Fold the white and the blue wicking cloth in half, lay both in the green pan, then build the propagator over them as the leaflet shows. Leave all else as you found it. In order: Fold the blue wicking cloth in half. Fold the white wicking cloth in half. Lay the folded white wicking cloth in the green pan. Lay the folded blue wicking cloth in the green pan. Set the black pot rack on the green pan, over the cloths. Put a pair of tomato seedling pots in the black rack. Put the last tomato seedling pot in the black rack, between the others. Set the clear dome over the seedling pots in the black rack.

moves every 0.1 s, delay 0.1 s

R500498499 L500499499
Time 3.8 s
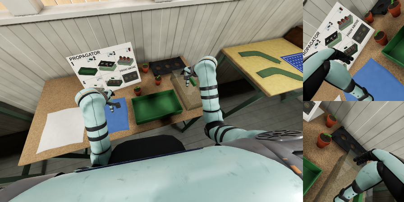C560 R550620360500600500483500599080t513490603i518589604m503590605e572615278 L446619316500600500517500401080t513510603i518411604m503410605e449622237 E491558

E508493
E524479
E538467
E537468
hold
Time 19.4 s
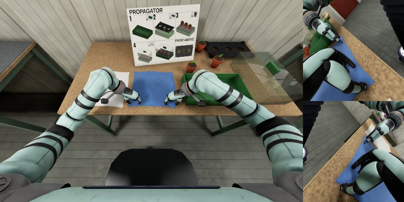C560 R525621312499600500400499504027t512512604i512567605m505537562e605588271 L474620314500600500400500503026t512488604i512434605m505464563e407603267 E500550

Rt501500500
L500501499
R497500500i501500501 L502501499
R495501500 L504501499
R494501499 L505501499
R494501499t500503500i500499500 L506501499t500495500i500502500
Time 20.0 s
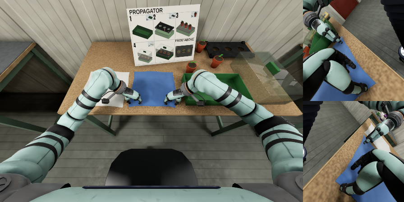C561 R523620313499600500400499504025t513512604i513561605m505537562e604588272 L476620314500600500400500503028t512491605i513437605m505464563e408603267 E500550

Rt500505500i500496500 Lt500493500i500504500
Lt500498500i500503501
Li500503501
Rt500505500i500497501 Li500503501
Rt500505500 Li500505500
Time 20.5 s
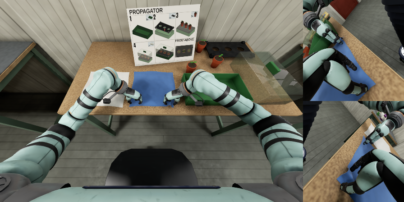C561 R522620313499600500400499504020t513514604i513558605m505537562e603589272 L477620314500600500400500503025t512491605i513443605m505464563e408603268 E500550

Rt500505500i500496500 L500501499i500506500
Rt500505500i500494500 Li500507500
Rt500505500 Li501507500
Rt500505500i500499500 Lt500494500i501506499
Rt500505500 Lt501488499i502512496m500500498
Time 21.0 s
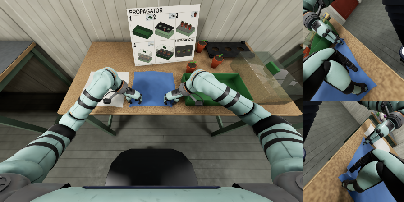C560 R522620313499600500400499504012t513521605i512556606m505537562e603589272 L477620314501600500400501503022t513489605i512445607m505464563e408603268 E500550

Rt500505500 Lt501483498i503517494m500500497
Rt500505500 Lt501485497i503518494
Rt500505500 Lm500500497
Rt500506500 Lt501489498m500500497
Rt500506500 Lt500504501i498490505m500500503
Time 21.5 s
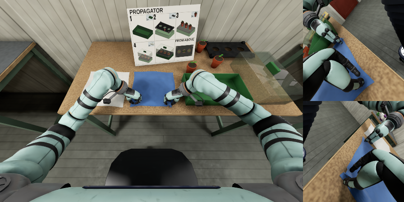C561 R522620313499600500400499504008t513525605i513556606m505537562e604588272 L477621314500600500400500503000t513476603i515463600m505464558e408603268 E500550

Rt500507499 Li498492505
Rt500505499i500497499 Li499494504
Rt500509497i501491498m500500499 Li500500501
Rt501513496i502486497m500500497 Li500501501
R499499500t501517494i502485495 L499499500i500501500
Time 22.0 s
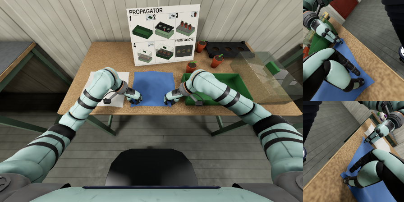C561 R522620313500600500400500504000t513533604i513550604m505537561e603588272 L477620313500600500400500503004t513478604i514460604m505464562e408603268 E500550

Ri502489496m500500497 Li500501500
R500498499m500500497 Li500501500
hold
Rm500500497 Lt500498500i500499500
Lt500492499i501505498m500500499
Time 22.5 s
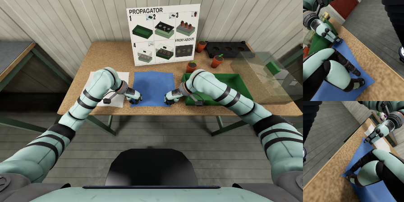C561 R522620312500600500400500504000t513536603i514549604m505537557e603588272 L477620313500600500400500503003t513478604i515460604m505464562e408603267 E500550

Rm500500497 Lt500486498i502510496m500500497
L500499499t500484497i502511495
Rm500500498 Lt501486497m500500497
Rm500501498 Lt501486496i502508496m500500497
Lt501486496
Lm500500497
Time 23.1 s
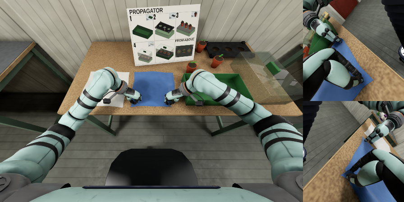C561 R522620312500600500400500504000t513536603i514549604m505538553e604588272 L477620313499600500400499503000t513473604i516466602m505464557e408603267 E500550

Lt501485496
Lm500500497
Lt501488496i501506497m500500499
Lt501498499i499491502m500500502
L500500499t500511500i497477504m500500505
L499499499t500517500i497468503m500500507
Lt500519500i498473501
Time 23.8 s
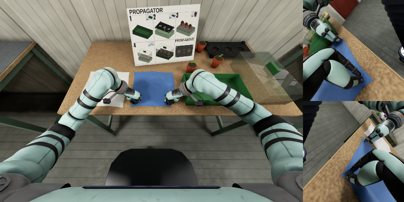C561 R522620312500600500400500504000t513536603i514549604m505538553e604588272 L477620313500600500400500503003t513475604i514455605m505464558e408603267 E500550

L499500499t500517500i499475500m500500502
L499500499t500507500i499479499m500500501
L499499499t500501500i499481498
Lt500497500
L499499499i500493499
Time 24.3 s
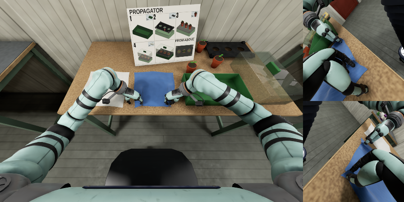C561 R522620312500600500400500504000t513536603i514549604m505538553e604588272 L476620313500600500400500503035t513492604i512425604m505464562e407603267 E500550

Li500503501
L498499499i500509502
hold
L498499499i500508501
Li501507501
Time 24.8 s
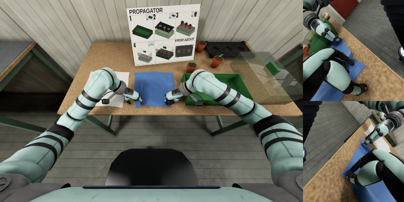C561 R522620312500600500400500504000t513536603i514549604m505538553e603588272 L475620313500600500400500503032t512490604i512427605m505464562e407603266 E500550

Li501507501
L498499499i501507500
L497500499i501507500
Li501506500
hold
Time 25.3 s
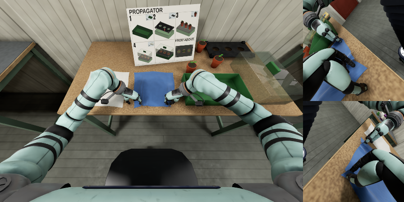C561 R522620312500600500400500504000t513536603i514549604m505538553e603588272 L474620313500600500400500503029t512490604i513431606m505464562e406603266 E500550

hold
L502500499
L504500499
L505501499
L505501499
hold
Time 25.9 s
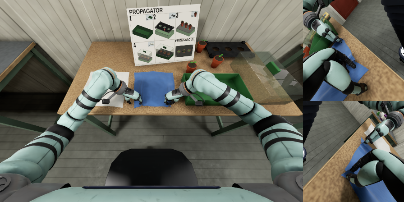C561 R522620312500600500400500504000t513536603i514549604m505538553e604588272 L476620313500600500400500503027t512490604i513437605m505464562e408603267 E500550

Li500497500
Lt500497500i500503500
Lt500495500i499504500
Lt500495500
Lt500495500i500504500
Lt500496500i500505500
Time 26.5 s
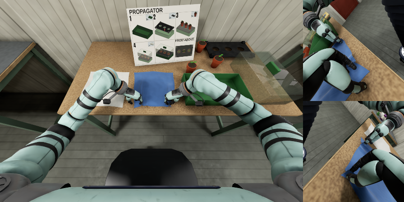C561 R522620312500600500400500504000t513536603i514549604m505538553e603588272 L477620313500600500400500503021t513485604i512439605m505464562e408603267 E500550

Lt500496500
Lt500496500i500505500
Lt500496500i500501499
Lt500496500
Lt500496500
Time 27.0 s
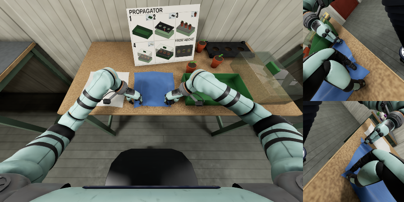C561 R522620312500600500400500504000t513536603i514549604m505538553e603588272 L477620313500600500400500503015t513479604i512440605m505464562e408603267 E500550

Lt500496500i500499500
Lt500496500
Lt500497500
Lt500497500i500499500
Lt500497500
Lt500497500
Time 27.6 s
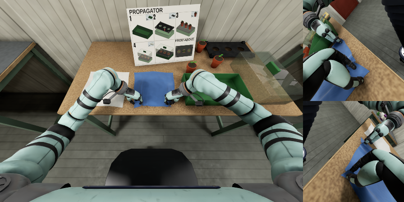C561 R522620312500600500400500504000t513536603i514549604m505538553e603588272 L477620313500600500400500503009t513473604i513438605m505464562e408603267 E500550

Lt500497500i500499500
Lt500496500i500498501
hold
Lt500495500
Lt500495500i500499500
hold
Lt500495500
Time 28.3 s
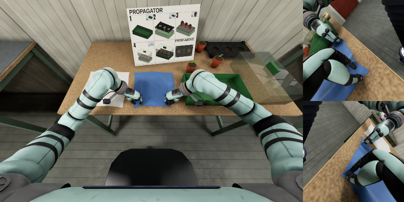C561 R522620312500600500400500504000t513536603i514549604m505538553e604588272 L477620313500600500400500503004t513468605i513438605m505464562e408603267 E500550

Lt500494499
L501501499t500494499
Lt500493499
hold
Lt500492499
Lt500491497i500505500
Lt501485495i501512498m500500498
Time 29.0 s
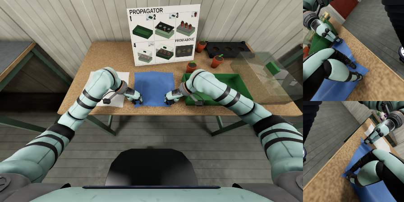C561 R522620312500600500400500504000t513536603i514549604m505538553e604588272 L477620313500600500400500503003t513466606i513438605m505464562e408603268 E500550

Lt501480493i502516497m500500497
Li502515497
Lm500500497
Lt500490496
Lm500500497
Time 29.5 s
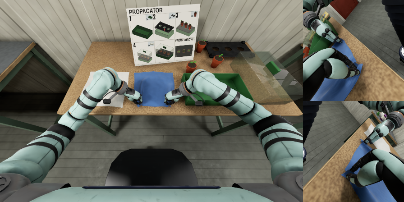C561 R522620312500600500400500504000t513536603i514549604m505538553e603588272 L477620313500600500400500503000t514455603i513444605m505463559e408603267 E500550

Li501512497
R500497499 L500499498m500500497
R500486496499499500500 L500488495499500500500
R499473493498499500500 L501474491498500500500
R499464490497499500500 L502463488497499500500m500500497e492481517
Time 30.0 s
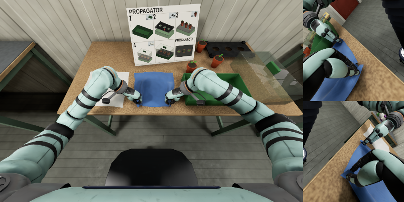C561 R522614311500600498400500503000t513536603i514549604m505538553e605584274 L477615311500600499400500503000t514455603i513444605m505462557e406600269 E500550

R500459488496498500500 L502458487496499500500e492478519
R500457488496498500500 L502456486496499500500e492474521
R500458489496498500500 L503457487496499500500m500500498e493472520
R500464490496499500500 L502463489496499500500m500500498e495475517
R500471492497499500500 L501471491496499500500
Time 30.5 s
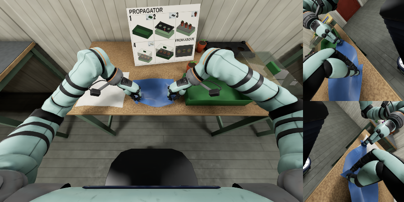C561 R522593305500600492400500500000t513536603i514549604m505538553e608570280 L478593304500600492400500500000t514455603i513444605m505462555e401586280 E500550

R500484495 L501484494
R500494498 Lm500500498
L500498499
hold
L500499499
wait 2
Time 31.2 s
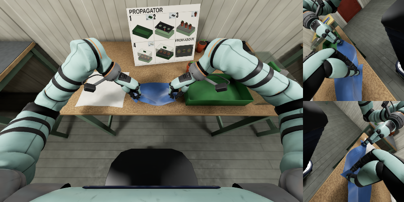C561 R522589304500600490400500499000t513536603i514549604m505538553e608567281 L479589303500599490400500500000t514455603i513444605m505461554e401583282 E500550

R499489494499500501500 L498488494499499500500
R498477489497500501500 L496477489498499499500
R499466483496500500500 L497466483497500499500
R499458478495500500500 L498457478495500500500e495468513
R500454477495500500500 L499454476494500500500e497465513
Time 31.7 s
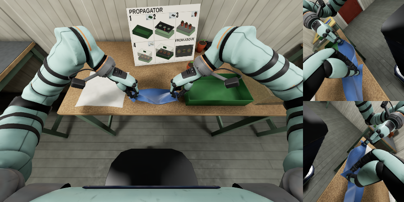C561 R522575297500599485400500500000t513536603i514549604m505538553e609557283 L478575296500599485400500499000t514455603i513444605m505461554e397572285 E500550

R500455478495500500500 L500456478495500500500e498465511
R500464482496500500500 L500464482496500500500
R500476486497500500500 L500476486496500500500
R500498492 L500498492
R500520498 L500520498
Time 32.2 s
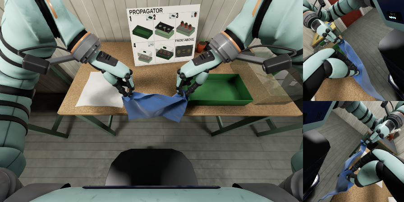C561 R522561289500598479400500500000t513536603i514549604m505538553e610547284 L478561288500598479400500499000t514455603i513444605m505461554e396560289 E500550

R500536500499500500500e501531496 L500536500e500534489
R499545500 L500545500e501542485
R500547505 L500547504e502541483
R500543512 L500543512e504536484
R500532524501500500500 L500532525e508525491
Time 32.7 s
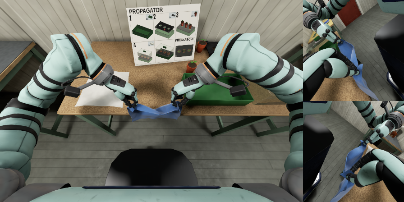C561 R522586293500597478400499500000t513536603i514549604m505538553e610564280 L478586292501598478400500499000t514455603i513444605m505461554e396580281 E500550

R500521535 L500521536501500500500e512513500
R500511542 L500511541e514504507
R500504544502500500500 L500504544502500500500e516498512
R500501544 L500501545e517494515
R500500544502500500500 L500500544503500500500e519493516
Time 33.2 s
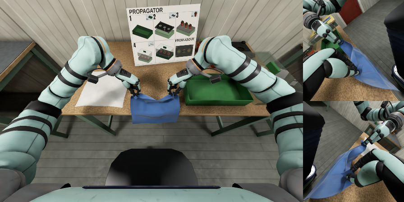C561 R522592314499598478400499499000t513536603i514549604m505538553e602569285 L478592313501598479400501499000t514455603i513444605m505461554e404582284 E500550

R500500544503500500500 L500500544504500500500e521493515
R500501544505500500500 L500501544505500500500e522493515
R500502544507501500500 L500503543506500500500e523494514
R499503544508501500500 L500504544508499500500e524494513
R499504543508500500500 L500503543509499500500e525493513
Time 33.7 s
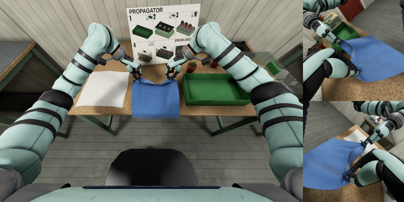C561 R522595339499599486400499500000t513536603i514549604m505538553e590568293 L478595338501599486400501499000t514455603i513444605m505461554e415579292 E500550

R500504541508500500500 L500503541508500500500
R500502534508500499500 L500502535507500500500
R500500526506500499500 L501500526506499500500
R499498513504501500500 L501498513
R499497503 L500497503503500500500
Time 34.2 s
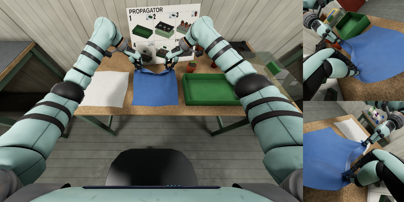C561 R522597356500600496400500499000t513536603i514549604m505538553e580566298 L478597355501600496400501499000t514455603i513444605m505461553e425574296 E500550

hold
hold
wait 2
L500497499
hold
hold
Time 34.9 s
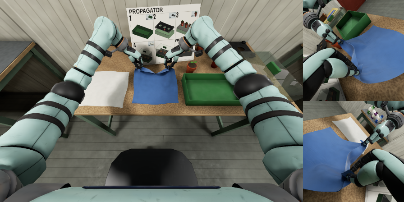C561 R522597356500600497400500500000t513536603i514549604m505538553e580566298 L478597355501600498400500499000t514455603i513444605m505461553e425574296 E500550

L500498498
hold
hold
R503499488 L502499487
R506500475500499500500 L505500474500499501500
R508502466 L507503465
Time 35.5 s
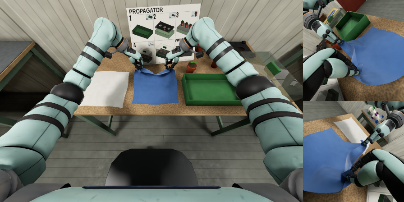C561 R523598349500600497400500499000t513536603i514549604m505538553e585568295 L479597348500600498400499498000t514455603i513444605m505461553e421577294 E500550

R507505462500499500500 L507507461499500500500
R505510462 L504511461e488523483
R503514464 L502515463e490524481
R501517466 L501518466
R500519468 L501520468
